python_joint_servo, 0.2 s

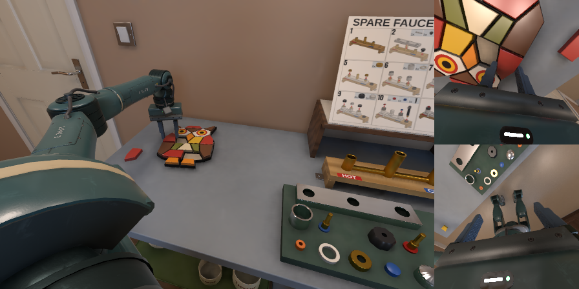R joints 145 20 -104 91 -39 97 -113, 349 -46 352, 0 0 -100, 0 -100 0, 110. L joints 78 74 -77 52 -93 89 29, 426 650 35, 1 -1 -100, -77 63 -2, 41. Torso joints 341. Base. Head 45 34. Camera 92 63 437, 58 58 -57, 71 -71 0
right.servo_j([2.534, 0.342, -1.817, 1.580, -0.675, 1.691, -1.964])
right.gripper.move(0.110)
left.servo_j([1.363, 1.289, -1.347, 0.910, -1.616, 1.552, 0.498])
left.gripper.move(0.041)
torso.move(0.341)
base.move(0.000, 0.000, 0.000)
head.move(0.785, 0.602)

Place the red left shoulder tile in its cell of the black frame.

right.servo_j([2.533, 0.341, -1.817, 1.579, -0.675, 1.692, -1.965])
left.servo_j([1.351, 1.287, -1.349, 0.906, -1.610, 1.538, 0.496])
left.gripper.move(0.037)
